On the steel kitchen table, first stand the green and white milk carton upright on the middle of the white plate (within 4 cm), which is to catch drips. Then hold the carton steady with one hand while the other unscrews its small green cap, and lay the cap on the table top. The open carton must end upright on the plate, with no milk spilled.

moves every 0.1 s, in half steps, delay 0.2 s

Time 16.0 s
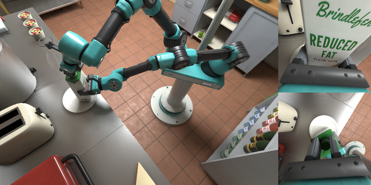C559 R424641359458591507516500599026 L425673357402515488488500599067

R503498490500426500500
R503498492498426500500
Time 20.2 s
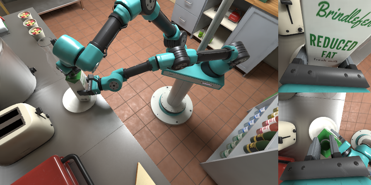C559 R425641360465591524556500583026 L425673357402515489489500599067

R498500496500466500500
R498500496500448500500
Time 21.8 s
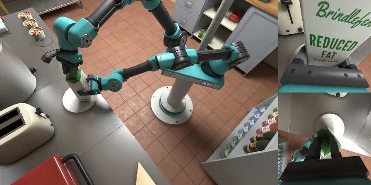C559 R427640355488591460404500528026 L425673357402515488488500599067

R508500501500430500500
R506500500500442500500
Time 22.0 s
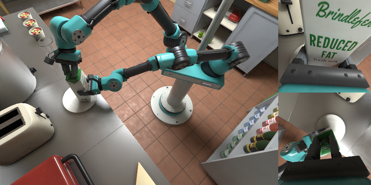C559 R428640355499591458400500501026 L425673357402515488488500599067

R504500500500456500500
R502500500500474500500
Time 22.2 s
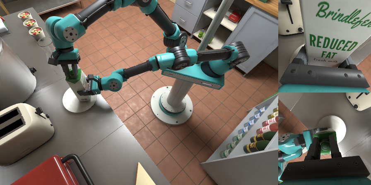C559 R428640355509591459402500478026 L425673357402515488488500599067

R500496500
R500492500
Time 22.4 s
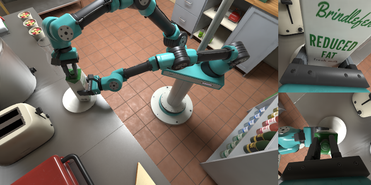C559 R429640355513591460405500468026 L425673357402515489488500599067

R500490500
R500492500
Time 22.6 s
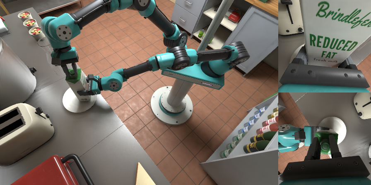C559 R429639355514591460406500467026 L425673357402515489488500599067

hold
hold
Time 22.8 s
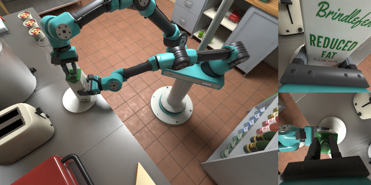C559 R429638355513591460406500467026 L425673357402515489488500599067

R512486505 L500504500500500500527
R524474504 L500506500
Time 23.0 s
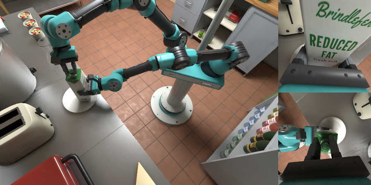C559 R429638355513591460406500467026 L425673357402515489488500599067

R538476478500498500500
R550492447
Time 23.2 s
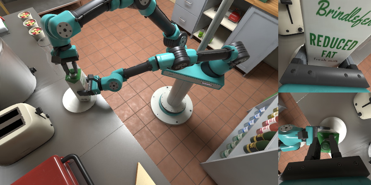C559 R431635356513591460405499467026 L425674357402515489488501599079

R559500430500496500500
R561504426 L504500500
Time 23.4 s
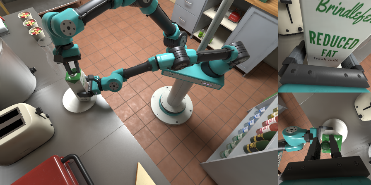C559 R437634350514591461406500466026 L425674357402515488488500599094

R559520426500496500500 L526500504502500496500
R553538429 L554498506502500494500
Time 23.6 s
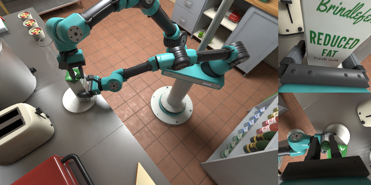C559 R443635342514591461406500465026 L426674357402515489488500599094

R540556441498498498500 L578492503500500494500
R527568454498498500500 L594496498501498492500
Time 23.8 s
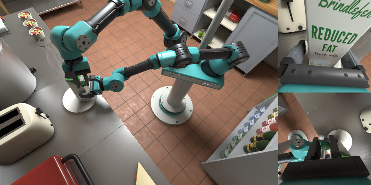C559 R449639334515591461407500464026 L431674358402517489488500599094

R521580461 L606492479501494490500
R514590467500498500500 L609492453503488490500
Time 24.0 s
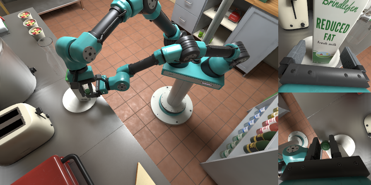C559 R452646329516591461407500463026 L441673358403519488488500599094

R512592469 L609492435503486492500
R512592469500498500500 L607492431503486492500
